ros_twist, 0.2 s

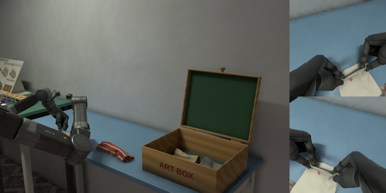R 525 -42 38, -37 44 -82, 92 6 -38, 0, tips 14 40 125, 24 50 126, 2 50 126, -10 43 56, -22 42 51. L 526 52 38, -37 -44 -82, -92 7 38, 0, tips 15 -39 126, 25 -48 125, 9 -51 127, -10 -43 56, -22 -42 51. Base. Camera -374 -1277 615, 74 62 -25, 64 -77 -1

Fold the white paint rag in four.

right_twist: {linear: {x: 0.016, y: -0.001, z: -0.021}, angular: {x: 0.00, y: 0.05, z: 0.00}}
right_gripper: {position: 0.000}
right_thumb: {thumb_x: 0.000, thumb_y: 0.000, thumb_z: 0.000}
right_index: {index_x: 0.000, index_y: 0.000, index_z: 0.000}
right_middle: {middle_x: 0.000, middle_y: 0.000, middle_z: 0.000}
right_ring: {ring_x: 0.000, ring_y: 0.000, ring_z: 0.000}
right_little: {little_x: 0.000, little_y: 0.000, little_z: 0.000}
left_twist: {linear: {x: 0.016, y: 0.000, z: -0.022}, angular: {x: 0.00, y: 0.06, z: 0.00}}
left_gripper: {position: 0.000}
left_thumb: {thumb_x: 0.000, thumb_y: 0.000, thumb_z: 0.000}
left_index: {index_x: 0.000, index_y: 0.000, index_z: 0.000}
left_middle: {middle_x: 0.000, middle_y: 0.000, middle_z: 0.000}
left_ring: {ring_x: 0.000, ring_y: 0.000, ring_z: 0.000}
left_little: {little_x: 0.000, little_y: 0.000, little_z: 0.000}
cmd_vel: {linear: {x: 0.000, y: 0.000}, angular: {z: 0.00}}
